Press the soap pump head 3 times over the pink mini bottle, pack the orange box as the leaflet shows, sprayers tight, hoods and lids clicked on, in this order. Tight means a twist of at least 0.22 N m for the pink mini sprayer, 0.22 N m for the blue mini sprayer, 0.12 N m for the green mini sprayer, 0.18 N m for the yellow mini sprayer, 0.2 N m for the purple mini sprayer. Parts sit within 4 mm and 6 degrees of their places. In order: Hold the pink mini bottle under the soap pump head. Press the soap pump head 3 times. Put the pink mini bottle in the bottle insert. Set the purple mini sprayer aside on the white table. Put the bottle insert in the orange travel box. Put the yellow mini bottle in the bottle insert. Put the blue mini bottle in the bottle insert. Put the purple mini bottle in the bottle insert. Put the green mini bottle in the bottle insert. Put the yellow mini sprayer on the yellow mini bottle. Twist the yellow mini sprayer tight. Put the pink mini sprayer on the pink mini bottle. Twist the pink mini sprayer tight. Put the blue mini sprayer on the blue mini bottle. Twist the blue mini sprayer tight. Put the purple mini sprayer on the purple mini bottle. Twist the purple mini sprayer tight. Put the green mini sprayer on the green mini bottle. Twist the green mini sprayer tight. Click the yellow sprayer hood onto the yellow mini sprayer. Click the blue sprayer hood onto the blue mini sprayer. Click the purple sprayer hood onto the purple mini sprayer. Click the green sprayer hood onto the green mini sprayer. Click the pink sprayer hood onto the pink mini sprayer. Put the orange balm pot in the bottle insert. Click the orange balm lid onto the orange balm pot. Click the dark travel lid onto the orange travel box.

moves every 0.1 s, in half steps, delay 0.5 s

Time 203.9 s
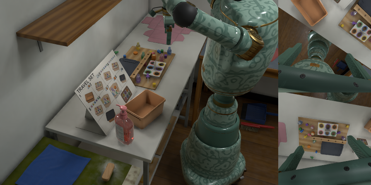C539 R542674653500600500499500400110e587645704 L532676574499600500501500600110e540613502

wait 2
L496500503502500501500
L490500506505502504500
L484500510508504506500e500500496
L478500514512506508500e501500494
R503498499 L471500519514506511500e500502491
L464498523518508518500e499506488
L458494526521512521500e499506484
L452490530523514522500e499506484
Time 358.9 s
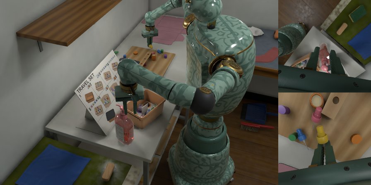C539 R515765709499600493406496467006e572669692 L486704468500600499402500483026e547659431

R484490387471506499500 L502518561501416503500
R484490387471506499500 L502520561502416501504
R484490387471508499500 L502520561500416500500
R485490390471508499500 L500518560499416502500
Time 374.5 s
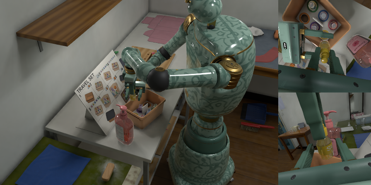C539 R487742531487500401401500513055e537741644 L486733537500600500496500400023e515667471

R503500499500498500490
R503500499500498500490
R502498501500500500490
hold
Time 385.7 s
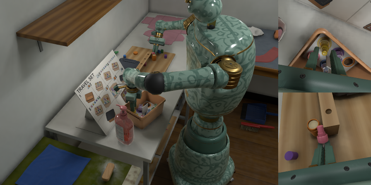C539 R523779697477575439406500535005e585710684 L486760537500600501524499597029e513673477

hold
hold
hold
R498498499
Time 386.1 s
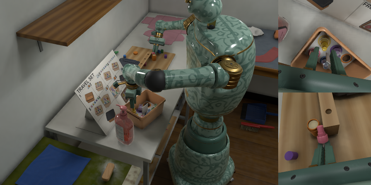C539 R523779697477575439406500535005e585710684 L486756537500600501524499597029e513671476

hold
hold
R500496500 L501496498500490500500
R503494499 L501494498498478499500
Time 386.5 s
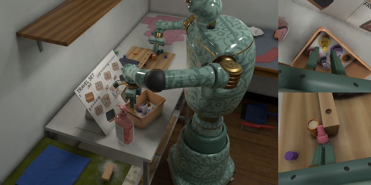C539 R523779697477575439406500535005e585710684 L486756537500600501524499597029e513671476

R507494499 L504490497498462499500
R513496500 L506488496500446500503
R516498499 L507484495500430500500
R514498498 L507482495499420502500
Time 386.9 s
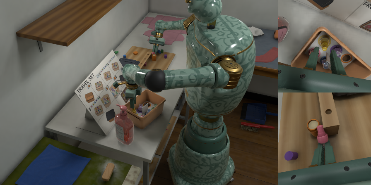C539 R523779697477575439406500535005e585710684 L486756537500600501524499597029e513671476

R509490500 L505482494497416501500
R503478499 L507482495498416499500
R501458498498498499500 L507482495500416500500e505504485
R500440496496498498500 L507482495499414502503e505510480
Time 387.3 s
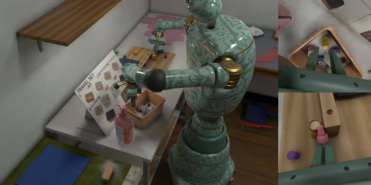C539 R525778697477575439406499535005e587710684 L487754536501600500489500599032e514670475

R499434484494496499500e515480505 L507482495499414502500e505504485
R496438467491494500500e517496497 L507482495498416499500
R494450444487492500500e519500494 L505480494498416499500
R491464422484492501500e519502494 L508482493500416500500
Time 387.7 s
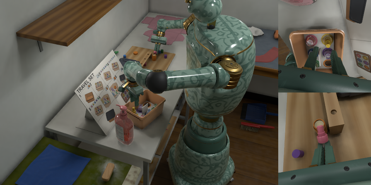C539 R526775697477576439406499535005e589709684 L488751535500600500439500579032e514670473

R488478405484492501500e517508493 L508482493499416502500
R486486395485490499500e513512491 L507482495497414501503
R487490394485490499500 L507482495498416499500
R487490394484492501500 L507482495500416500500
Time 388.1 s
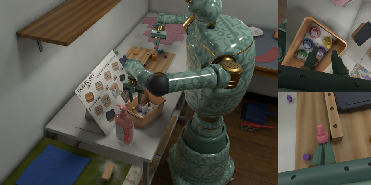C539 R525761692479573435405501532005e593704685 L489746534500600500402500518035e516671469

R486490391484492501500 L508482493499414502500
R485488393484492501500e496526489 L507482495499416502500
R485488395486492502500 L507482495498416499500
R485490395486494502500 L507482495498416499503
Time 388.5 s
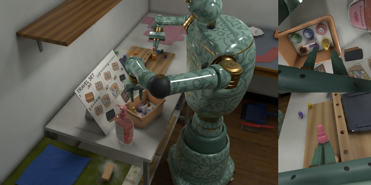C539 R523757674483566427404504526005e596706683 L491743532500600500407500462038e516671467

R485490393484494501500 L507482495500416500500
R485488393483492503500e477534489 L507482495499416502500
R485488395485492504500e472540484 L507482495497416501500
R485490395486494502500e468538484 L507482495498416499500
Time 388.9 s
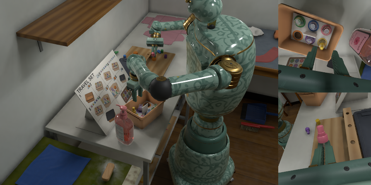C539 R519754648488557419402506519005e595711681 L492738531500600500455500411038e518672463

R485490395484494501500e462540482 L507482495500416500500
R485488395484494501500e460546476 L508482493500416500503
R484488396486494502500e458550468 L508482493500416500500
R484488396486494502500e457552461 L507482495498416499500
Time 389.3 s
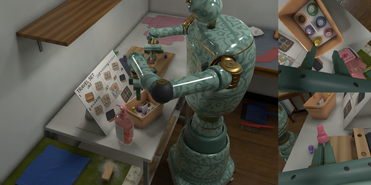C539 R516753628492549413401507513005e591715680 L494735530500600500510500400041e518673462

R485488395486494502500e456554454 L507482495497416501500
R485488395486494502500e456554445 L507482495499416502500
R484488396485494504500e455554438 L505484494500424500500
R484490396485494504500e455550432 L504486495500438500500
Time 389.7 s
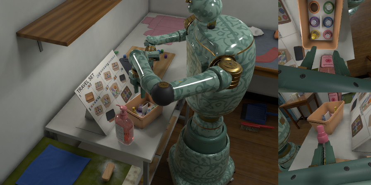C539 R512750605497539408400507506005e583724676 L495731529500600500568500426044e519675460

R484490396484494501500e456548425 L504490497500454500500
R483488394484496501500e459542420 L503494499500472500500
R483488394486496502500e461538416 L503496499500486500500
R485490395486494502500e461532412
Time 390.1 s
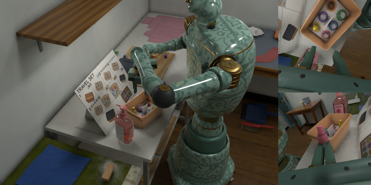C539 R508748579502527404400506499005e570738663 L497727527499600500599501489044e520678458

R484490396486494502500e461526410
R483488398486496502500e466518410
R486490406488496503500e470512416
R488492419490496502500e475506428
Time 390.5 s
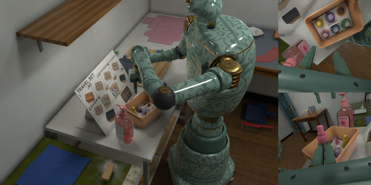C539 R504745556506516401400504494005e561748646 L497725527500600500598500519044e520678458

R490494442493498501500
R496494462495500502500
R500498482497500501500
hold
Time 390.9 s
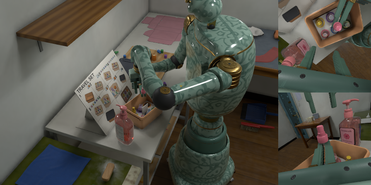C539 R500743534511505401401502489005e553752627 L497725527500600500598500520044e520678458

hold
R500498500
L500500500
L500504500
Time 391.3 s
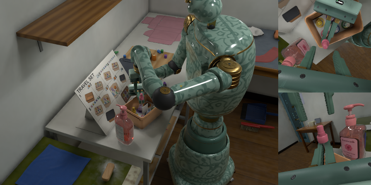C539 R499742523513500401401500487005e551752619 L497725527500600500598500520044e520678458

L501510503501500498500
L501520503502500496500
L500528500
L500534500
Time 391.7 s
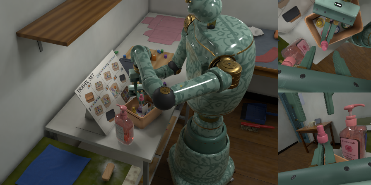C539 R499742523513500401401500487005e551752619 L497725527500600500598500520044e520679458

L502536501502500501500
L502530501
L502524501
L502516501
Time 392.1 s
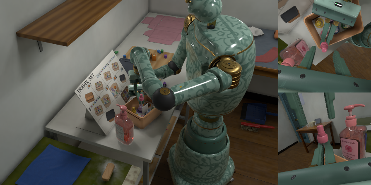C539 R499742523513500401401500487005e550752619 L497727527501600501598499520044e520680458

L502508501
hold
L500500500
L500500500500500500460
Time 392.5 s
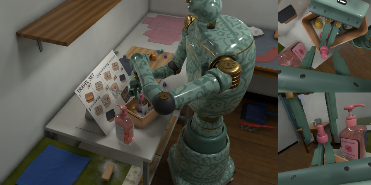C539 R499742523513500401401500487005e550752619 L497735527501600502598498520044e521686457

L500500500500500500460
L502498501500500500460
L502498501500500500490
L502498501500500500490
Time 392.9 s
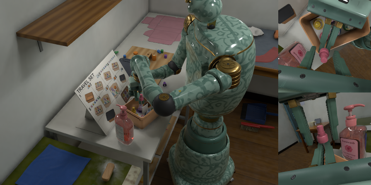C539 R499742523513500401401500487005e550752619 L497737527501600502598498520044e521687458

L502500501500500500490
hold
hold
L502498501
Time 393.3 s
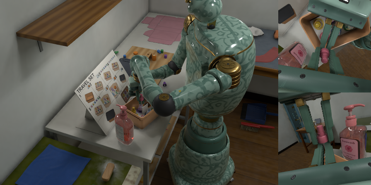C539 R499742523513500401401500487005e550752619 L497737527501600502598498520023e521687458

hold
hold
R501500498500500500517
hold
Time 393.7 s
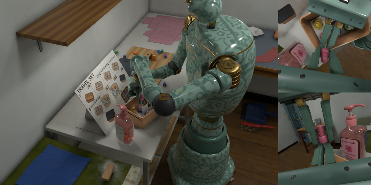C539 R499742523513500401401500487005e550752619 L497737527501600502598499520023e521687458

hold
hold
R500498504
R499498511
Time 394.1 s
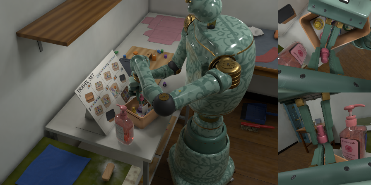C539 R499742523513500401401500487005e550752619 L497737527501600501598499520023e521687458

R497500521500500500509
R496500531
R495500547500500500518 L500502500
R493498559 L500506500
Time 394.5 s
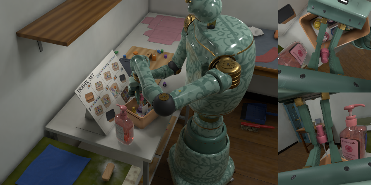C539 R499742523513500401401500487022e550752619 L497737527501600502598498520023e521687458

R492498567500500500513e506494543 L500514500
R492500572e506492543 L503524499
R491500569e505490545 L503534499
R492498563e502488541 L503540499499502502500
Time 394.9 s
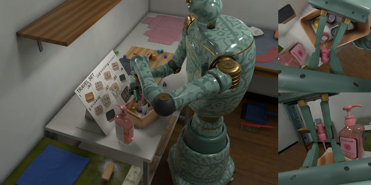C539 R498742527513500401401500487031e550752623 L497737527501600502598498520023e521687458

R494498548e500490531 L501540498
R498500532e499494520 L503536499497500501500
R498500517e499496511 L501528498
Re498498504 L502518501
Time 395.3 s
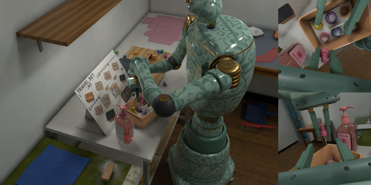C539 R496742543513500401401500487055e552750635 L497742527501600502598498520023e521690458

L500508500
L500502500
hold
hold
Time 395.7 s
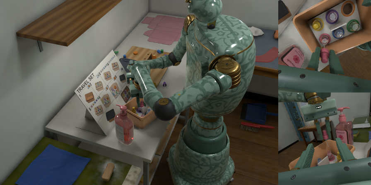C539 R495742553513500401401501487055e553748640 L497750527501600500598499519023e522694458

L502502501
L502508501
L504514500
L504520500
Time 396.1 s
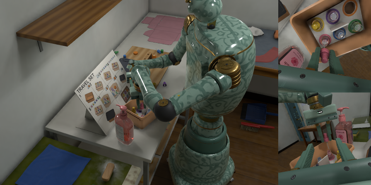C539 R495742553513500401401501487055e553748640 L497752527501600500598499519023e522695458

L503528499
L502534501
L502536501
L502536501
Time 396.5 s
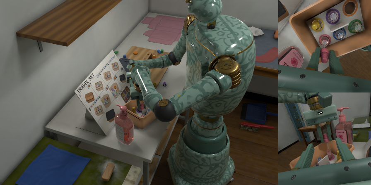C539 R495742553513500401401501487055e553748640 L497753527501600500598499519023e522695458

L500534500
L500530500
L503524499
L503518499
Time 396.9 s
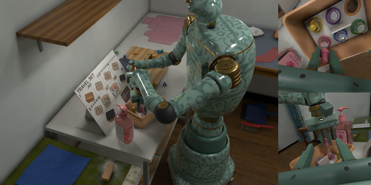C539 R495742553513500401401501487055e553748640 L498759527501600500598499519023e523699459

L500512500
L500512500500508500500
R499500502 L500512500500544500500
L501512498502586501500
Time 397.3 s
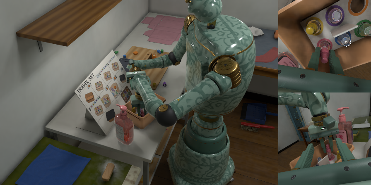C539 R495742553513500401401501487055e553748640 L498766527501600500598499519023e524703460

L501512498502606501500
L501514498502608501500
L500514500500608500500
L500512500500610500500
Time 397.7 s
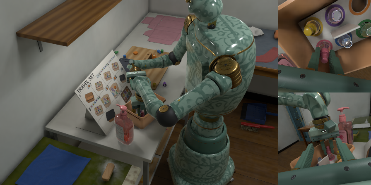C539 R495742553513500401401500487055e553748640 L498768527500600500599500513023e524703460

L500514500501610498500
L500514500503608499500
L500514500503608499500
L500514500502608501500
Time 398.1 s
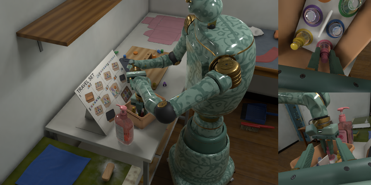C539 R495742553513500401401500487055e553748640 L498768527500600500586500449023e522698460

L500514500503610499500
L500514500503610499500
L502514501503610499500
L502514501503610499500
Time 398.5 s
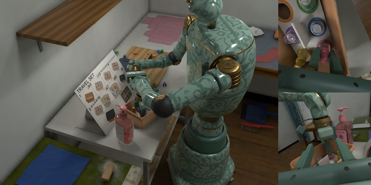C539 R495742553513500401401500487055e553748640 L498768527500600500521499402023e520691461

L502514501503610499500
L502514501501608498500
L502514501501608498500
L503514499501610498500
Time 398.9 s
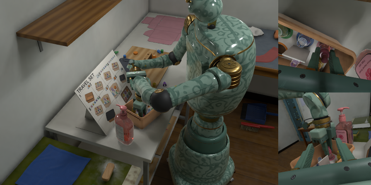C539 R495742553513500401401500487055e553748640 L498768527500600500436500424023e518684464

L504514500502610496500
L504514500502608496500
L504514500501608498500
L504514500501608498500
